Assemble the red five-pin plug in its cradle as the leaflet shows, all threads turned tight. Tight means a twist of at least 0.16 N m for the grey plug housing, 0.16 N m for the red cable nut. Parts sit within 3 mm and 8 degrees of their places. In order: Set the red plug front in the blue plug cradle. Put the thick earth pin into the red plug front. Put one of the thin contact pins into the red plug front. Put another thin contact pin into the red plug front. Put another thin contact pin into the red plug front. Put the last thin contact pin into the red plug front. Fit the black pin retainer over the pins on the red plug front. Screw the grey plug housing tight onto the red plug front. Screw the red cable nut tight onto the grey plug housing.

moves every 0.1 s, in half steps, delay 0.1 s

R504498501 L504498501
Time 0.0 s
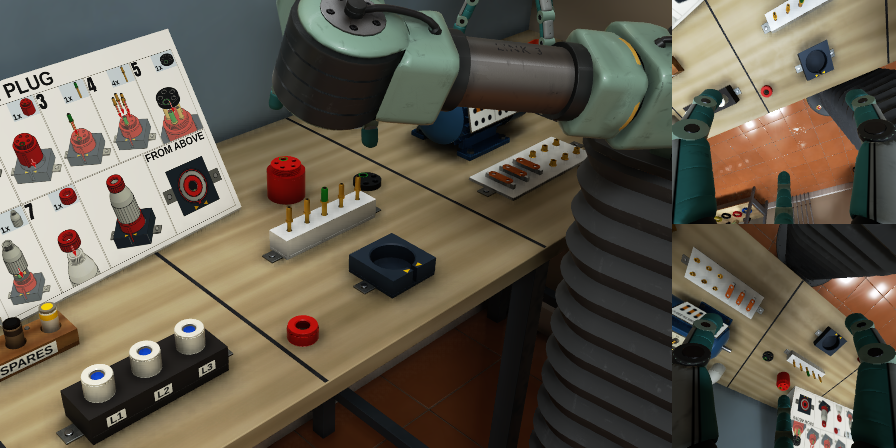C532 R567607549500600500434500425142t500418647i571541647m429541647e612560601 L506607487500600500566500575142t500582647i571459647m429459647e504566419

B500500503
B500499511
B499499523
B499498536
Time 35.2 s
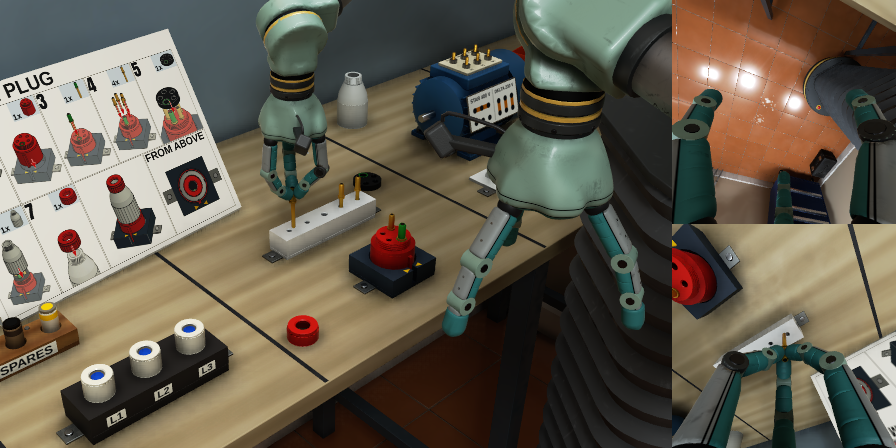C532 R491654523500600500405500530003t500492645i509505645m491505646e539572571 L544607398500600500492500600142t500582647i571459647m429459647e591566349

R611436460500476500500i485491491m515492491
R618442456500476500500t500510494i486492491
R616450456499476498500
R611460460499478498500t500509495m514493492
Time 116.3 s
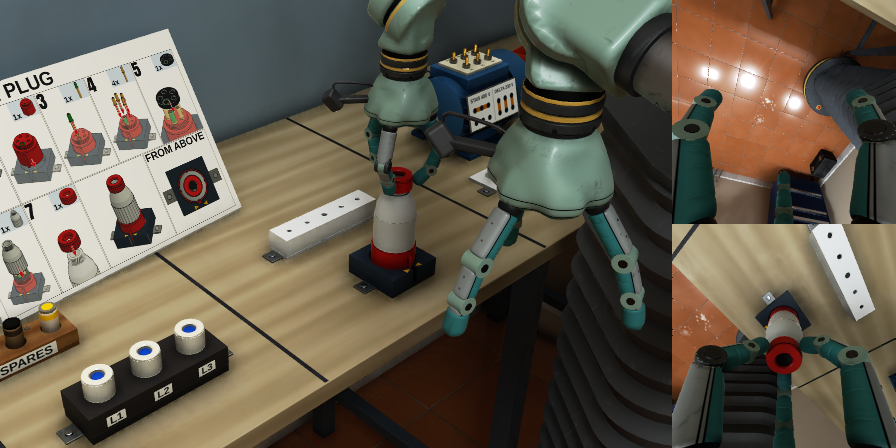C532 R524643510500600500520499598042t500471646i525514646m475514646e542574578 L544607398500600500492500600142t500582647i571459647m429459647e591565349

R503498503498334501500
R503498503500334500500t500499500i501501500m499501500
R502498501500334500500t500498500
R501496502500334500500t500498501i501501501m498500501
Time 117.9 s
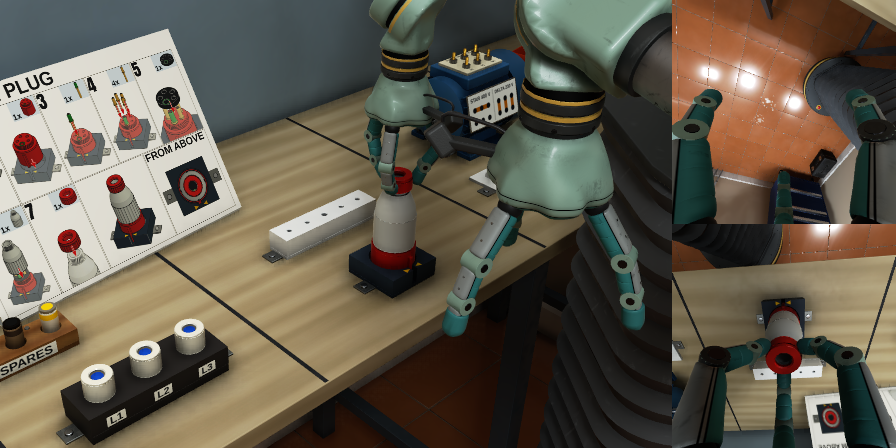C532 R524643511500600500401500486034t500475646i522512646m478513646e542563575 L544607398500600500492500600142t500582647i571459647m429459647e591565349

R502496501500618500500t500524488i470483481m530482481
R501496502500644500500i469483480m530481480
R502496501500658500500e498536509
R502496501500664500500
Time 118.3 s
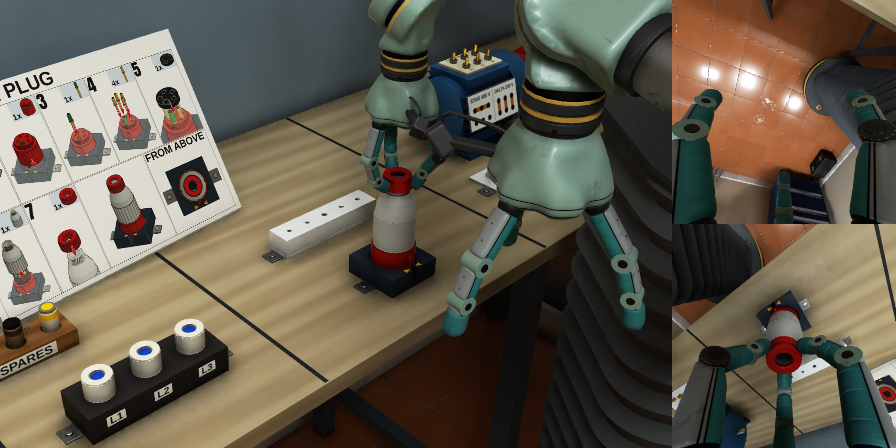C532 R524644511500600500410500544034t500475646i522512646m479513646e542566576 L544607398500600500492500600142t500582647i571459647m429459647e591565349

R502496501501666502500
R503496503501666502500
R502496501501666502500
R502496501500666500500
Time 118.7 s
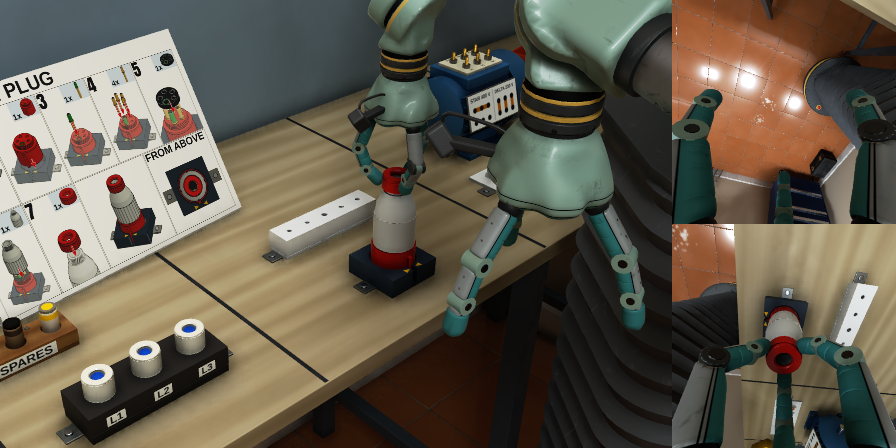C532 R524643511500600500486500599034t500475646i522512646m479513646e542573578 L544607398500600500492500600142t500582647i571459647m429459647e591566349

R502498501500666500500
R502498501500666500500
R502498501500666500500i469484481m529481481
R502496501500666500500e501548502 Le494502502
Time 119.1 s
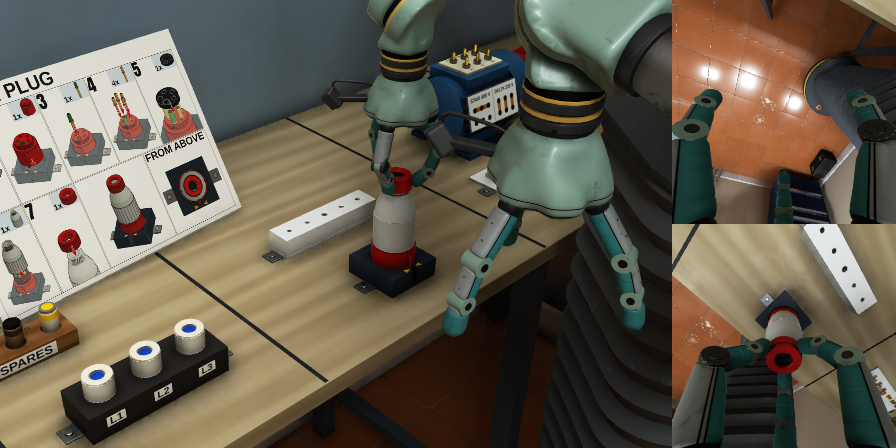C532 R524644511501600500558500581034t500475646i522512646m479513646e542577578 L544607398500600500492500600142t500582647i571459647m429459647e591566349

R502496501500668500500
R502496501500668500500
R502498501501668502500
R502498501501666502500
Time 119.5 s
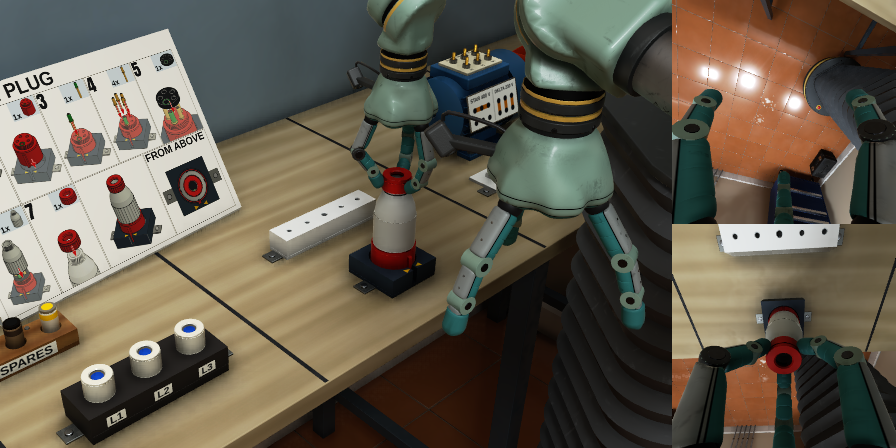C532 R524644511500600500600500496034t500475646i522512646m479513646e542586579 L544607398500600500492500600142t500582647i571459647m429459647e591566349

R502498501500666500500
R502496501500666500500
R502496501500666500500
R502496501500652500500
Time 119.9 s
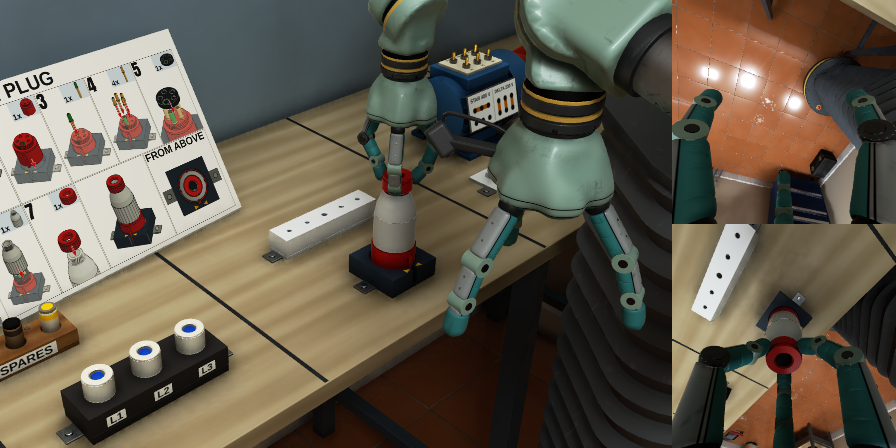C532 R524644511500600500562500421034t500475646i522512646m479513646e543592578 L544607398500600500492500600142t500582647i571459647m429459647e591566349

R502498501500630500500
R502498501500596500500
R502498501500558500500
R502496501
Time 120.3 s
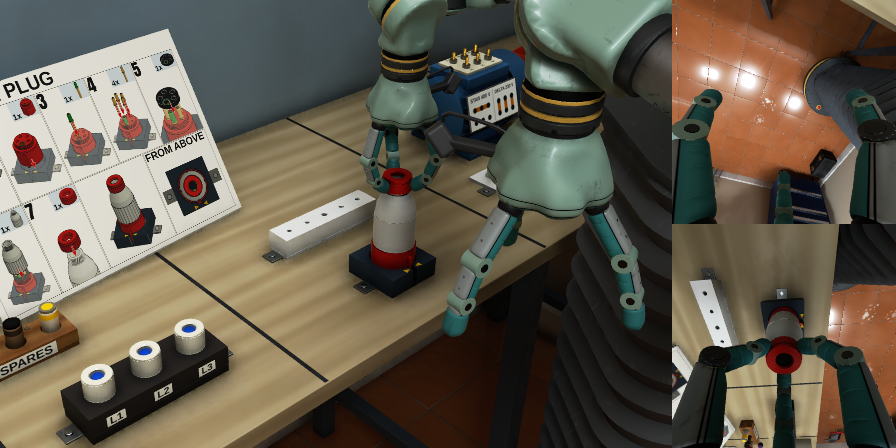C532 R524644511500600500507500400034t500475646i522512646m479513646e543597577 L544607398500600500492500600142t500582647i571459647m429459647e591566349

hold
hold
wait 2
Rm528480481
hold
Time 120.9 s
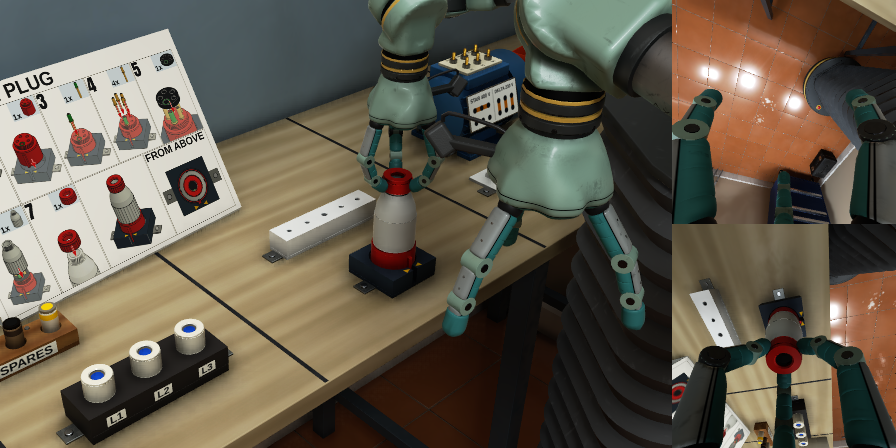C532 R524644511500600500503500400034t500475646i522512646m479513646e543598577 L544607398500600500492500600142t500582647i571459647m429459647e591566349

hold
Rt500513495i483491492m516490492
Rt500501500i500499500m501500500
Rt500499500i501501500m499501500
Rt500498500i502501500m498501500
Rt500497500i502501500m498501500
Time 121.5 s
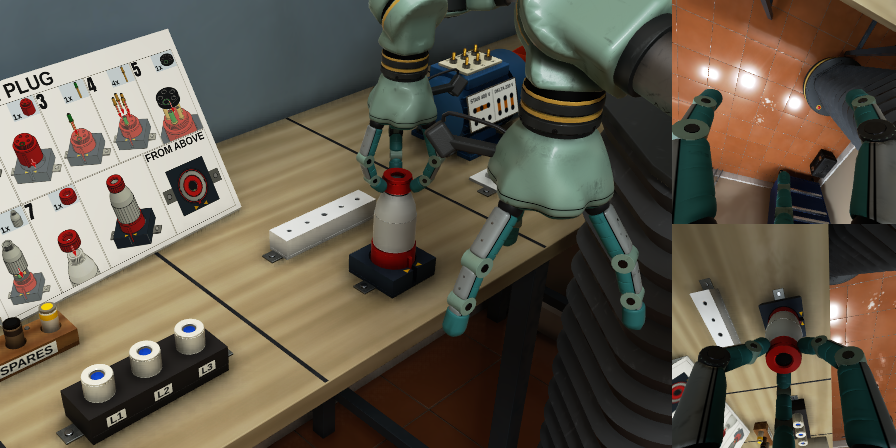C532 R525644511500600500503500400040t500472646i524514646m476514646e543597577 L544607398500600500492500600142t500582647i571459647m429459647e591566349

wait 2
Ri502501500m498501500
Rt500499500
Ri502501500m498501500
R503498503500484500500t500499500i501501500m499501500
R502498501500456500500t500499500
R502498501500418500500
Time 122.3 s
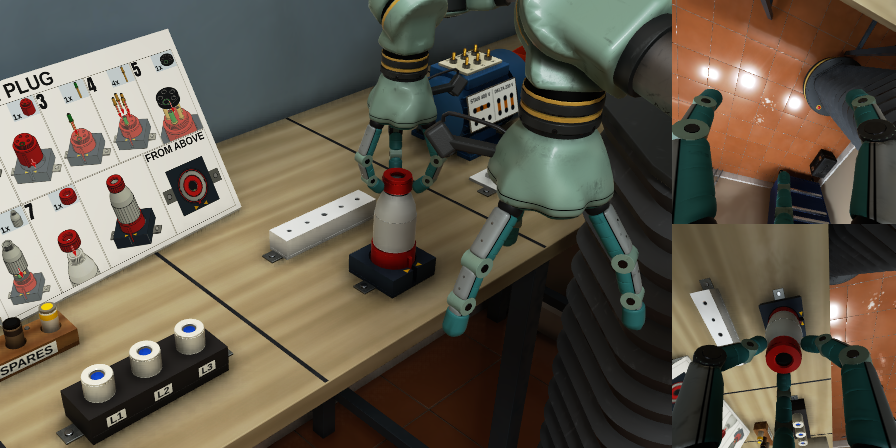C532 R525644511500600500506500400046t500469646i527515646m473515646e543597577 L544607398500600500492500600142t500582647i571459647m429459647e591566349

R502498501500382500500
R501496502500358500500
R501496504500344500500
R501496502498338501500e497460505
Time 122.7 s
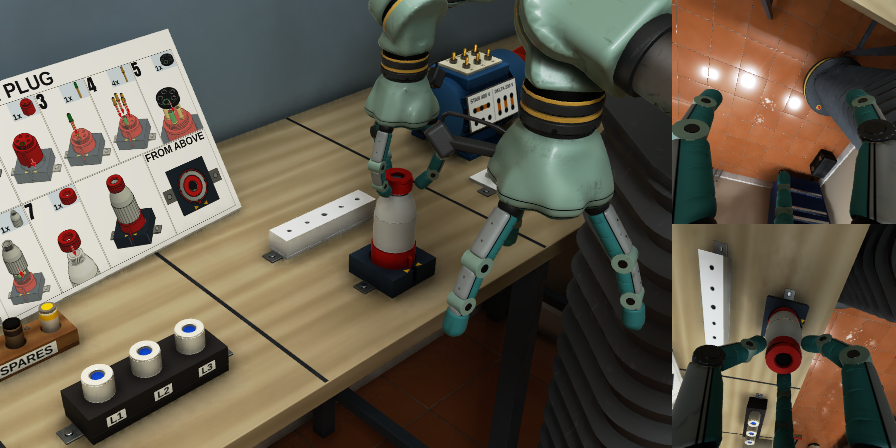C532 R525644511500600500553500415046t500469646i527515646m473516646e543593578 L544607398500600500492500600142t500582647i571459647m429459647e591566349

R503498503498334501500
R502498501500334500500
R502498501500334500500
R502496501500334500500
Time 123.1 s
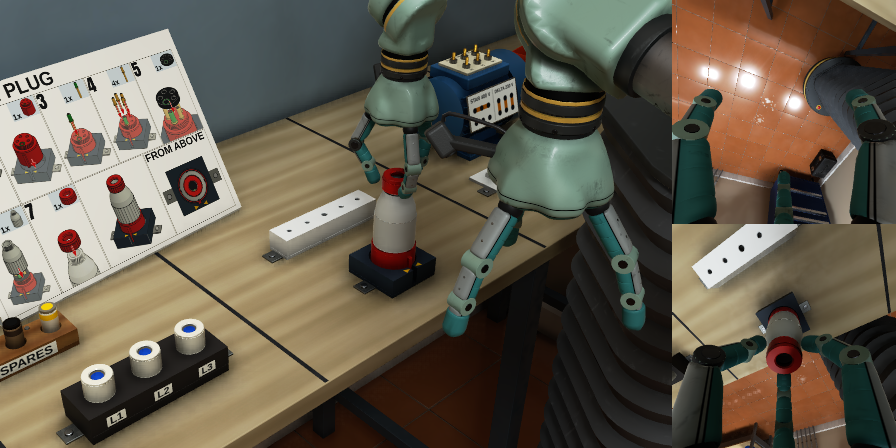C532 R524644511500600500599500484046t500469646i527515646m473516646e542586579 L544607398500600500492500600142t500582647i571459647m429459647e591566349

R502496501500334500500
R502496501500334500500
R502498501500334500500
R502498501500334500500
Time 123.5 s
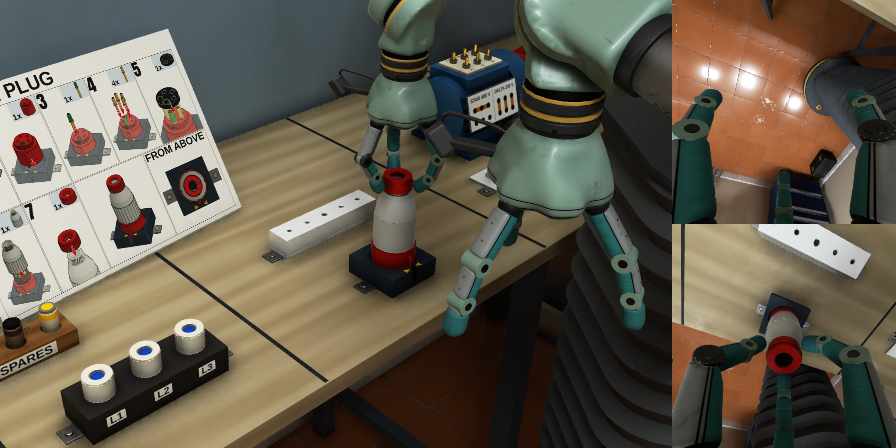C532 R524644511500600500576500566046t500469646i527515646m473516646e542579578 L544607398500600500492500600142t500582647i571459647m429459647e591566349

R503498503499334498500
R501498504499334498500
R501496504500334500500
R501498502498334501500
